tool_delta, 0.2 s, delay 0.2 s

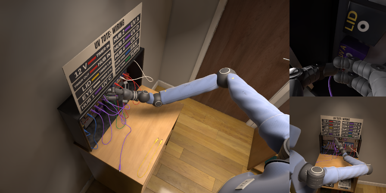R -185 834 656, -92 -34 -19, -39 87 31, 0, tips 0 -10 160, 15 1 158, -15 3 159. Base. Camera 1132, 5 79 61, 100 -7 0

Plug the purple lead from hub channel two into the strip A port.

R508510493489513515501t500509494i500498498m500497498 B500500500
